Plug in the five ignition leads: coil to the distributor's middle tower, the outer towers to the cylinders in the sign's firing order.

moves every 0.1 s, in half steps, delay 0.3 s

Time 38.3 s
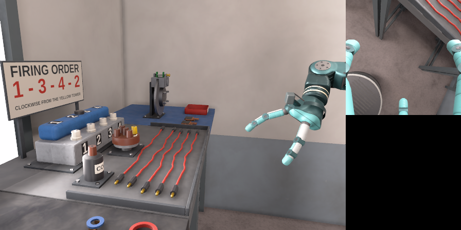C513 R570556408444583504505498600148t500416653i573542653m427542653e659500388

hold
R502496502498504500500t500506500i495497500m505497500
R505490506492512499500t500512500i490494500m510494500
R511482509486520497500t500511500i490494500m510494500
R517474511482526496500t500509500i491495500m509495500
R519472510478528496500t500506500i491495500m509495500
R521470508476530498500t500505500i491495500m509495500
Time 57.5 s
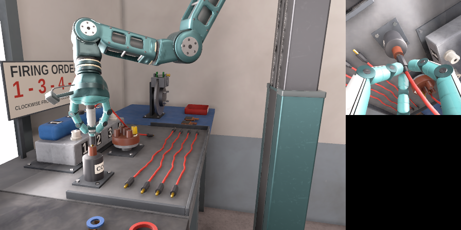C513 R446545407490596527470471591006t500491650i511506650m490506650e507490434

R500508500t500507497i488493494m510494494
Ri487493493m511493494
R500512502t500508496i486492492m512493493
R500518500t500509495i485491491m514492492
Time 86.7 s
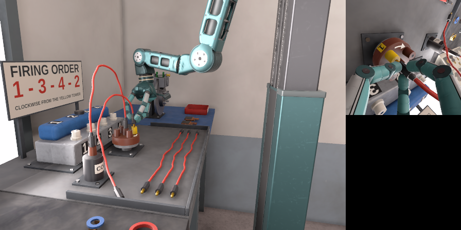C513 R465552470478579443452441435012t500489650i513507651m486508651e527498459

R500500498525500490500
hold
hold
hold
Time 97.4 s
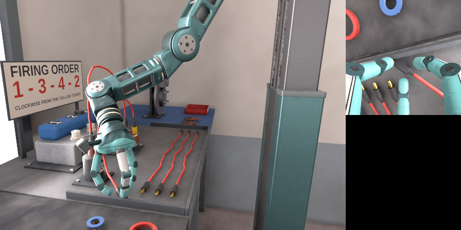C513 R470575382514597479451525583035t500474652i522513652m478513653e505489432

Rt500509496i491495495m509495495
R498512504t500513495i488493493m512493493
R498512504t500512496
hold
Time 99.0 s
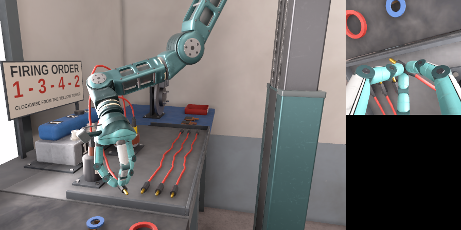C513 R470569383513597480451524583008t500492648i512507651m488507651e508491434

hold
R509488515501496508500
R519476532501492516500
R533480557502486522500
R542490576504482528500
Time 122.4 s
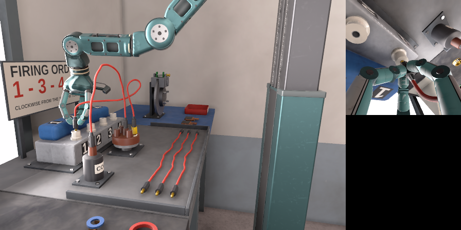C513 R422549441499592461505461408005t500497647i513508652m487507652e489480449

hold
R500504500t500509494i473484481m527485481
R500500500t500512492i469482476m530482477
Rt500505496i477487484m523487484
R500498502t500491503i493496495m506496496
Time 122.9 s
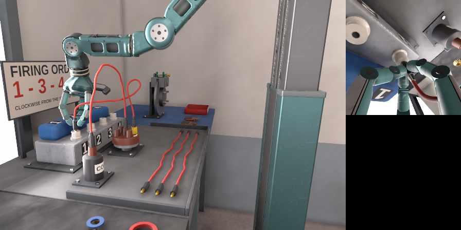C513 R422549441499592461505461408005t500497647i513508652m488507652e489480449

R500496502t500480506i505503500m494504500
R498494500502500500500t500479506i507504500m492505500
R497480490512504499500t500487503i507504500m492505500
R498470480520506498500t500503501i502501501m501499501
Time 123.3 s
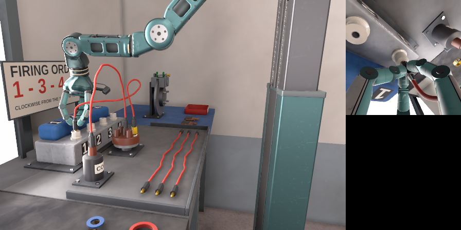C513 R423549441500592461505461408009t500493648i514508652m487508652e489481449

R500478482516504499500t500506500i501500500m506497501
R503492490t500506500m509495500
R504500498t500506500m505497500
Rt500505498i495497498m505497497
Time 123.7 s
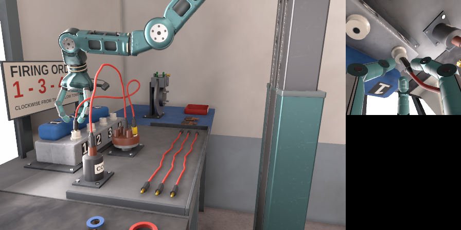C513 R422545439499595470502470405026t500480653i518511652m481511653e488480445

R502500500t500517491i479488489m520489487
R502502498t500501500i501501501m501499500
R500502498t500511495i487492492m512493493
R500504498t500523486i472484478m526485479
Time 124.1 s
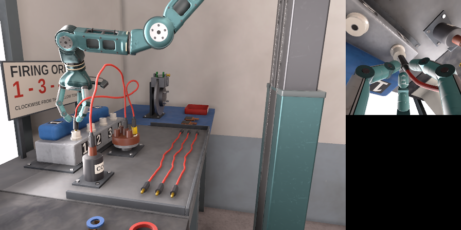C513 R422545439499596471502471404012t500487651i516509651m489506651e488480445

R502512500t500532476i462478464m535480464
R502518502t500528479i465480469m532481469
R506526504t500525482i467481472m530483472
R506532504t500523485i468482474m529483474
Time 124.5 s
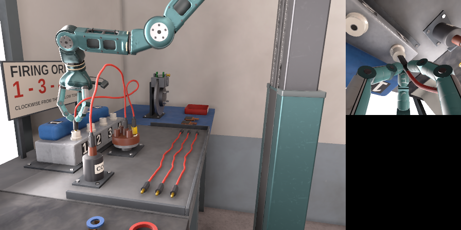C513 R422545439499596471502471404005t500491650i514508651m494504649e488480445

R504536502t500522485
R504540502
R504544500
R504542500
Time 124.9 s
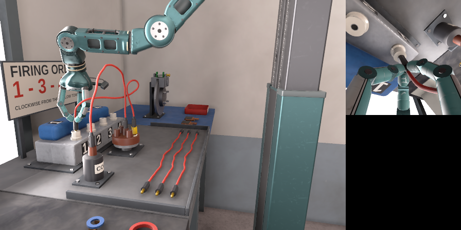C513 R422546439498595470503470405003t500493649i514508650m494503649e487479445

R506540499
hold
hold
R504520500t500520487i471483478m527485477
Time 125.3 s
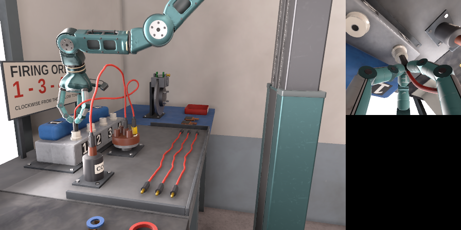C513 R421547440498595469503469405003t500493649i514508650m494503649e487478445

R500502500t500515492i477487485m521488484
R500498500t500509496i484491491m514492491
R500496500t500507497i487492493m511494493
R502494500t500501499i491495495m505497496
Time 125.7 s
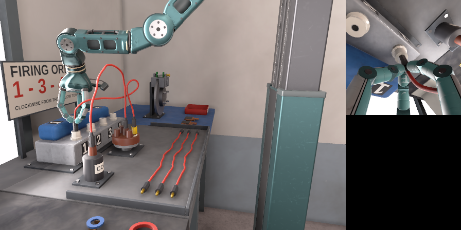C513 R421547440499595470502470405003t500494649i513508650m494503649e487479445

Rt500491501i500500499m494503500
Rt500483503i506503501m487508502
Rt500482504i507504501m485508503
Rt500490502i507504501
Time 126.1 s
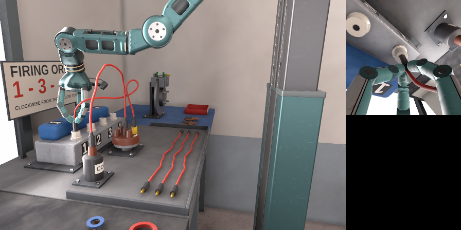C513 R421546440500596471502471404004t500494649i514508651m493504650e488479445

Rt500497501i506503501m496503501
Ri505503501
hold
R504494504498500500500
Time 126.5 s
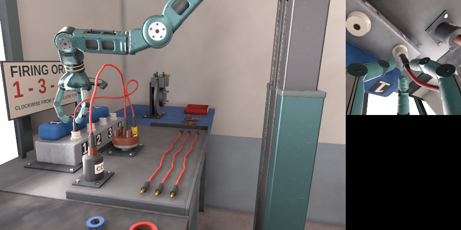C513 R421546440499596471502471404030t500476652i519511652m480512652e487479445

R503488512496500500500
R501472530488500499500
R502458548482500498500i503502500
R505460563490502499500
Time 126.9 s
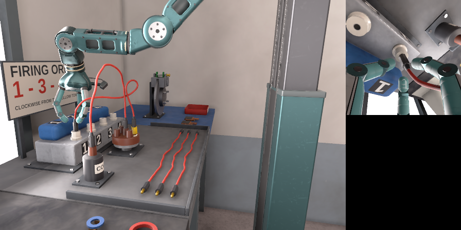C513 R421546440499595470502470405032t500476653i521512653m479512652e488479446

R508470573504502498500
R513482585514502495500i500500501
R518492598521504494500i498499500
R529498609525504494500
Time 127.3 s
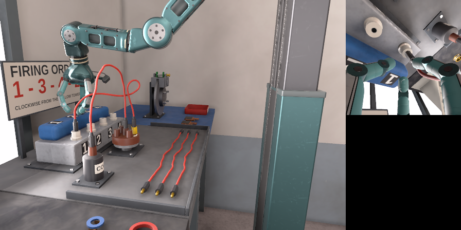C513 R421538451499593463501463407033t500476653i523513653m479512652e488479453

R545500612527504492500i498499499
R561502610527506492500
R574506601529508494500
R587512588530508497500
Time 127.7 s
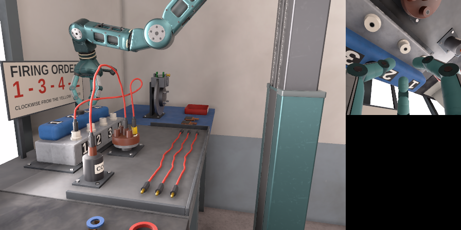C513 R426537472502597477498477403033t500476653i522513653m479512652e490481459

R598516575532506497500
R607522561532506499500
R612526548534508499500
R617530536536510497500
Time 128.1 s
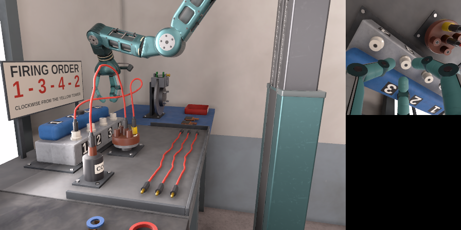C513 R442538494505600497492498400032t500476653i521512652m479512652e504490460

R620532526536510497500
R621538516537510495500
R620542510537512495500
R616550506537512493500
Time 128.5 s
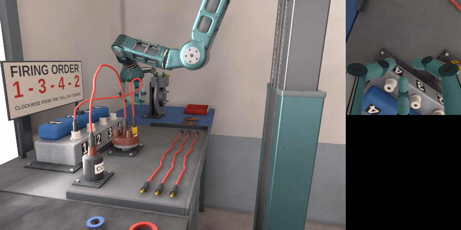C513 R467544504507597522486523404032t500476653i521512652m479512652e526498455

R612556505537512493500
R594558506535512493500
R574556508528510496500
R545548510518508498500
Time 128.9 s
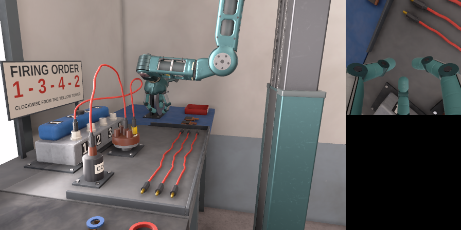C513 R492553507513588546480548414032t500476653i521512652m479512652e546500449

R523536508508504499500
R508520505
hold
hold
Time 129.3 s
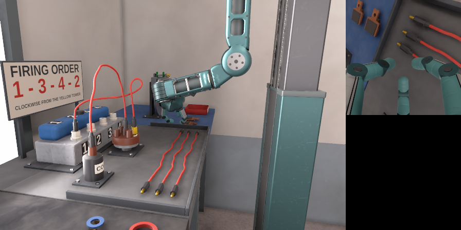C513 R506563509518578560476563426032t500476653i521512652m479512652e548500448

hold
R506522527500512500500
R512544549500522500500
R514548547500518500500
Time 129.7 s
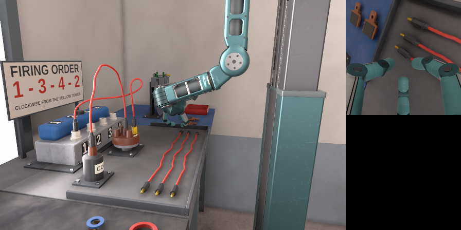C513 R506565510518578560476563426032t500476653i521512652m479512652e548500448

R511540531
R508530519
R507518511t500503500i498499500m502499500
R504510504t500506500i493496500m504498500
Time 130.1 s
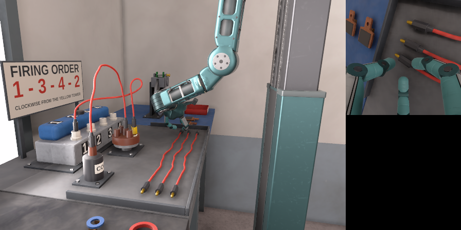C513 R509573518525578558468563429032t500476653i521512652m479512652e537500452

Ri491495500m504498500
R498506500t500506499i497498500m504498500
R500506502t500505500i496498500m504498500
Rt500501500i499499500m501500500
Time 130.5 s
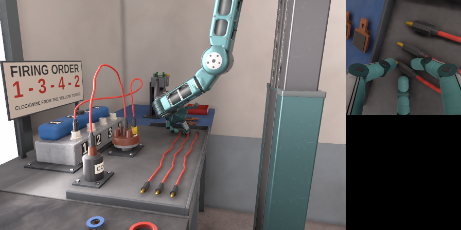C513 R510577520525578558468563429024t500480653i518510652m482510652e535499453

R502506500t500502498i495497498m504498498
Rt500505497i491495496m508496496
Rt500508496i488493494m511494494
R502506500
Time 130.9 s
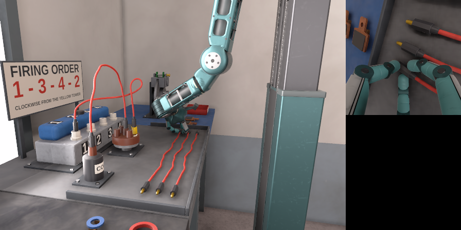C513 R510577520524578558468563429017t500484652i514508652m485509652e535499453

hold
R502498500t500503498
R502488500
R500472500t500502499i489494494
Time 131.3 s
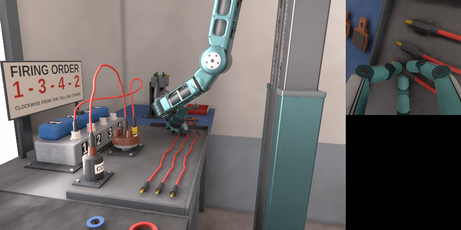C513 R510577520524578558468563429012t500488650i513507651m485508651e535499453

R500464500
R500474500i488494493m511494494
hold
R500498500
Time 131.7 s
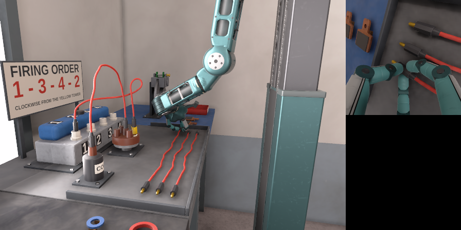C513 R510573520524578558468563429011t500491649i513507652m485508651e539500452

Ri489494494
R498496500t500500501i489495494m511494494
R494478496494498499500i488495494m512495494
R489458491488496501500i488495494m512495494
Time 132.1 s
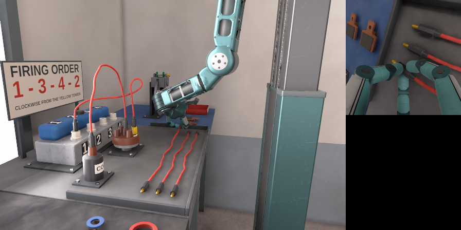C513 R510571520525578558468563429011t500491649i513507651m485508651e540500451

R479448484478492502500i488495493m512495494
R467448481470490501500t500500499i488495493m512495494
R460454479466490501500i488495493m512495494
R456460476464490501500i488495494m512495494
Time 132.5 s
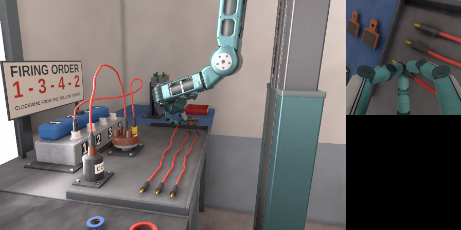C513 R507564518523583551470556423011t500490650i513507651m485508651e544500449

R454466474464490501500i488496494m512495494
R452468474464490501500i488496494m512495494
R452470472464492501500t500500501i488496494m512495494
R450470470464492501500i488496494m512495494
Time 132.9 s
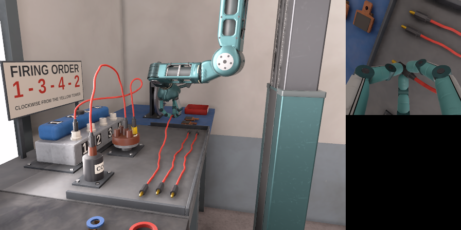C513 R498556512519594530476534409011t500490649i513507651m485508651e542500450

R449472466464494501500i488496494m513495494
R447474465462494501500i487496494m513495494
R447476463462494501500i487496494m513495494
R445478461464494501500i487496494m513495494
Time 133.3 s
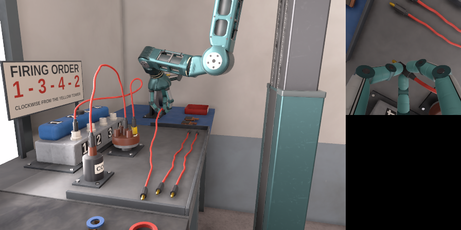C513 R488550505517598506481509402011t500490649i513507651m485509651e533499454

R445480459464494501500i487496494m513496493
R443484461462492501500i487497494m513496493
R443486461462492501500i487497494m513495493
R443490461464492501500i487497494m513496494
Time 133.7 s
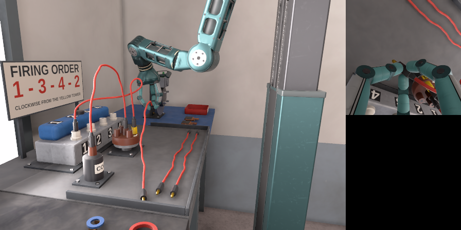C513 R476545496517596480486483403011t500490650i512507651m485509652e522497460

R447494461464492501500i487497494m513496493
R451498464464492501500i487497494m514496493
R455500464464492501500i487497493m514496493
R457502462464492503500t500499500i487497494m514496493
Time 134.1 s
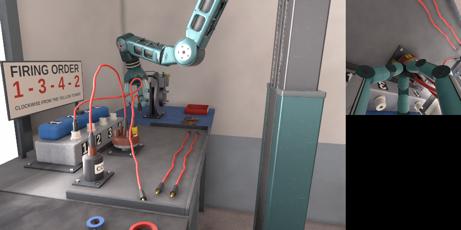C513 R465543487519588456492457410011t500490650i513507651m485508651e511492466

R463506461464492503500i487497494m514496493
R469512463466494503500i487497494m514496493
R481518468476498502500i487497494m513496493
R492520477488500501500i487497494m513496493
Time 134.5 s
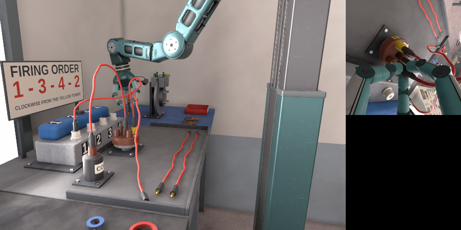C513 R456543478523573436497435424011t500490649i513507651m485508651e501486471

R499514488494500501500i487497494m513496493
R500506496i487497494m514496493
Ri487497494m514496493
R500500500i487497494m514496493
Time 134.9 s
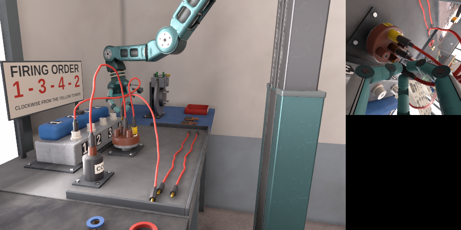C513 R453546473523565427499426433012t500489649i512507651m485509651e498483473

Ri487497494m514496494
Ri487497494m514496494
R500502500i487498494m514496494
R500512500500500498500i487498494m514495493
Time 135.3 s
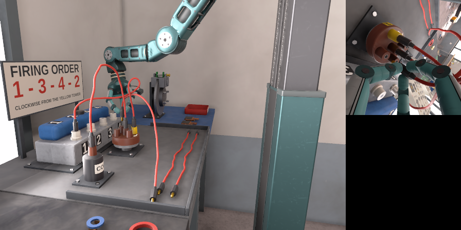C513 R453546473523565427499425433012t500489649i512507651m485509651e498483473

R498520500498500496500t500499501i487498494m514496493
R498520500i487498494m514496493
R498516500500500498500i487498494m514496493
R500514500i487498494m514496493
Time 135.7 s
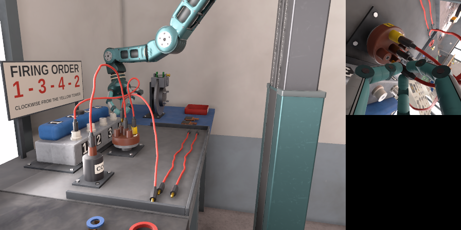C513 R453549472524564427498425434012t500489650i512507651m485509651e496482474

R500510500i487498494m514496493
R500508500i487498494m514496493
R500506500504500500500i487498494m514496493
R500502498514500505500i487498494m514496493
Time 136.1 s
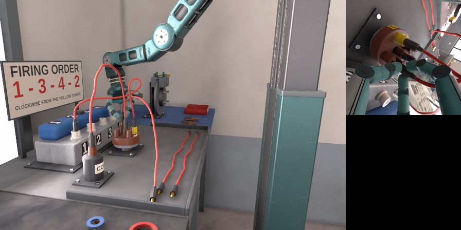C513 R453552472524564427498425434012t500488650i512507651m485509651e495480474

R500500498525500508500t500504498m510494495
R502498496531500511500
R502498496533500511500t500503498
R502498496533500511500i490494495
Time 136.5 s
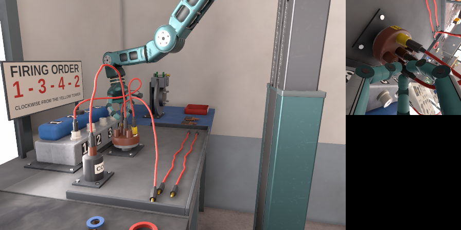C513 R453552473522571433500431427012t500489650i513507651m485508651e499484471

R502498496533500511500
R502498496531500511500
R502500496529500509500
R500500498520500506500
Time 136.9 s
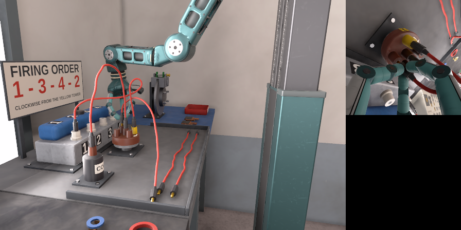C513 R453552473515586452505451413009t500492648i512507651m485509651e507491462

hold
hold
hold
Rt500503499i486492492m514492492
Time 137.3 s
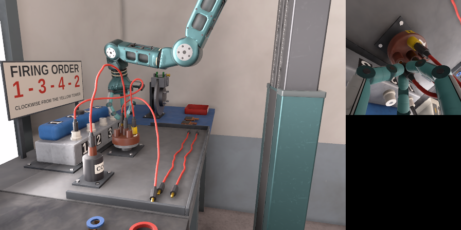C513 R453551472511593465507464407009t500492648i512507651m485509651e511493459

Rt500507496i481489488m519489488
Rt500507496i480489487m520488488
hold
Rt500502499m520488488
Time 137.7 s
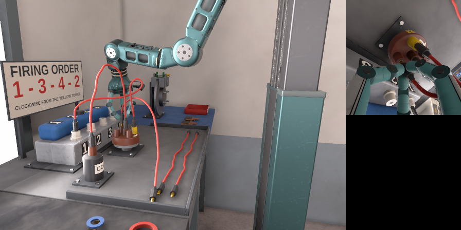C513 R453551472511593464507463407007t500495647i512507651m485508651e511493459

Rm520488487
R500504502
R500510502
R500514500
R500518500
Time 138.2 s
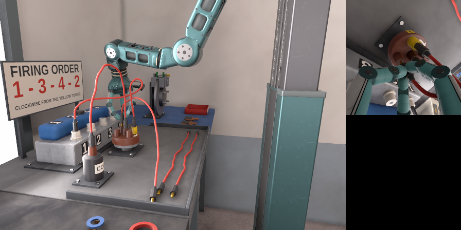C513 R453551472511593464507464407005t500497646i511507651m486508651e511493459

R500518500m520489488
hold
hold
hold
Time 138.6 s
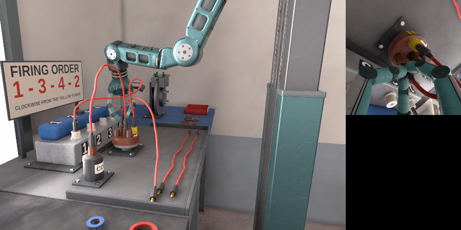C513 R453553473511593464508463407005t500497646i511507651m486508651e511493459

R500506500t500505497i476487483m525486484
R500502500t500508495i476487483m524486484
R500500500t500502498i491495495m509495495
R500498500t500499500i501500500m499500500
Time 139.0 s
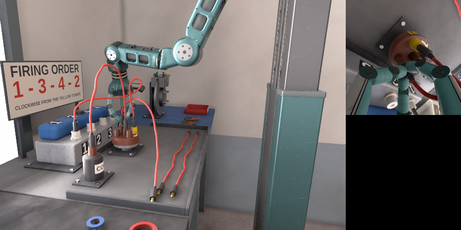C513 R453553473511593464507463407005t500497645i511506651m486508651e511493459

Rt500498500i501501500
R500496498502498500500t500497501i501501500m499501500
R499490494503488506500t500496501i501501500m499501500
R499484488505476510500t500491502i504502500m496502500
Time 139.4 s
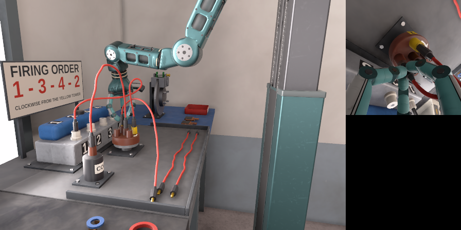C513 R453553473511593464507464407008t500497645i513508651m484509651e512493459

R499482486507470513500t500488504i506503500m495503500
R497482486507472513500t500492506i502501501m500500501
R499490492505482508500t500496505i502501501m507496501
R500498498i502501501m509495501
